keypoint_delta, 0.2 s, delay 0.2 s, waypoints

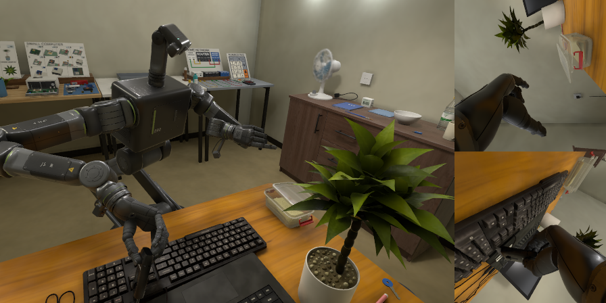R -153 445 377, 28 33 -90, 86 32 38, 12, tips 15 33 124, 21 59 126, 4 61 125, -13 62 122, -27 56 110. L 174 369 830, 97 24 4, -13 35 93, 66, tips 15 8 124, 16 -102 125, 6 -43 74, -10 -40 66, -21 -39 60. Base. Camera 535, 2 43 90, 100 -6 0

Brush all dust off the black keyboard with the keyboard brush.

R550498528514507507493499498t504527489i499481492m500491496r500496499 L501500500500499495499502504t500500501i500500500m500500500l501501499 B500501500
